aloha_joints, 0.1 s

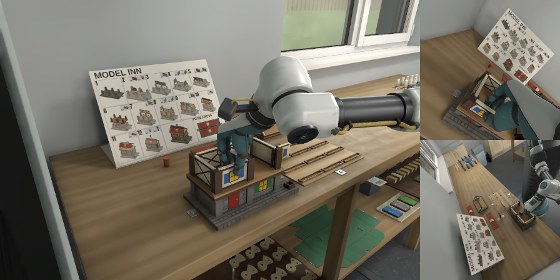R joints 34 -8 56 -42 -75 69, 592 -243 108, 1 -1 -100, 51 -86 2, 4, tips 14 36 124, 24 55 125, 6 55 126, -10 43 56, -22 42 51. Torso joints 463. Base. Camera 673 275 400, -6 -92 -40, -100 7 -2
[0.593, -0.144, 0.980, -0.731, -1.303, 1.199, 0.04, 0.014, 0.036, 0.124, 0.024, 0.055, 0.125, 0.006, 0.055, 0.126, -0.010, 0.043, 0.056, -0.022, 0.042, 0.051, 0.463, 0.000, 0.000, 0.000]

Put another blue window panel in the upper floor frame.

[0.591, -0.144, 0.978, -0.731, -1.300, 1.199, 0.00, 0.015, 0.038, 0.124, 0.024, 0.053, 0.125, 0.006, 0.054, 0.125, -0.010, 0.043, 0.056, -0.021, 0.041, 0.052, 0.463, 0.000, 0.000, 0.000]
